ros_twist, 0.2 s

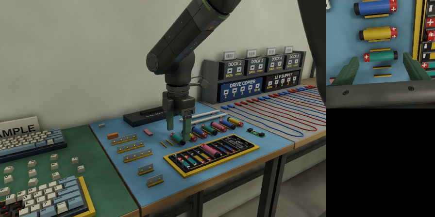R 541 65 34, 0 0 -100, -100 0 0, 80. Base. Camera 17 410 337, 82 -46 -34, -50 -87 -2

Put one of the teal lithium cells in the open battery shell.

twist: {linear: {x: -0.001, y: 0.000, z: -0.039}, angular: {x: 0.00, y: 0.00, z: 0.00}}
gripper: {position: 0.080}
cmd_vel: {linear: {x: 0.000, y: 0.000}, angular: {z: 0.00}}
